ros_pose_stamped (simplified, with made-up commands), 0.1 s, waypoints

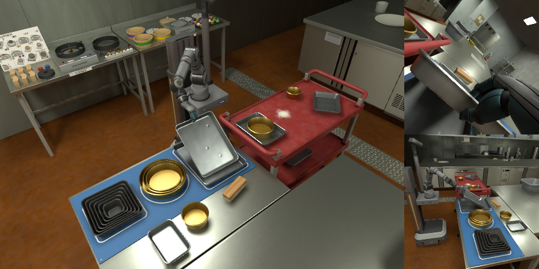R 480 -335 989, 27 -1 -96, 96 -12 27, 3, tips 12 29 106, 19 44 102, 5 45 101. Base. Camera 1564 -1003 1990, -63 42 -66, 59 81 -5
pose: {position: {x: 0.4798, y: -0.3348, z: 0.9891}, orientation: {x: 0.741, y: 0.658, z: 0.098, w: 0.093}}
gripper: {position: 0.0031}
thumb: {thumb_x: 0.0119, thumb_y: 0.0289, thumb_z: 0.1059}
index: {index_x: 0.0195, index_y: 0.0439, index_z: 0.1018}
middle: {middle_x: 0.0055, middle_y: 0.0453, middle_z: 0.1009}
base: {forward: 0.0000, left: 0.0000, turn_left: 0.000}

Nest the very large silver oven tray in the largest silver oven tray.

pose: {position: {x: 0.4723, y: -0.3348, z: 0.9425}, orientation: {x: 0.738, y: 0.669, z: 0.062, w: 0.057}}
gripper: {position: 0.0000}
thumb: {thumb_x: 0.0136, thumb_y: 0.0458, thumb_z: 0.1007}
index: {index_x: 0.0172, index_y: 0.0344, index_z: 0.0962}
middle: {middle_x: 0.0040, middle_y: 0.0342, middle_z: 0.0924}
base: {forward: 0.0000, left: -0.0007, turn_left: 0.000}
